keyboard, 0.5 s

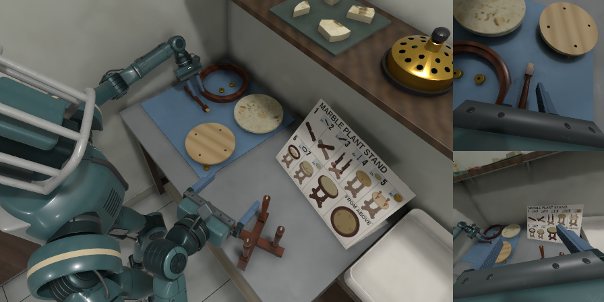R 8 631 315, 57 29 77, 80 -1 -60, 110. L -129 988 972, 37 82 -45, -79 2 -62, 32. Base. Camera 1073, -1 83 56, 100 1 0

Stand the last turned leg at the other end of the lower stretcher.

L> f12
